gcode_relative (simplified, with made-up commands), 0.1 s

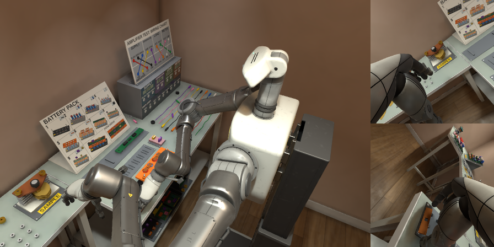R 408 188 23, 33 0 -94, 5 100 2, 45, tips 12 9 134, 17 93 136, 7 47 80, -11 43 71. L 464 401 248, 0 0 -100, -100 0 0, 104, tips 9 10 133, 25 -112 135, 7 -113 135, -11 -113 131. Base. Camera -19 739 1013, 33 -71 -62, -89 -46 5

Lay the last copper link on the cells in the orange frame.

T1 G91 G1 X0.4 Y0.0 Z-1.7
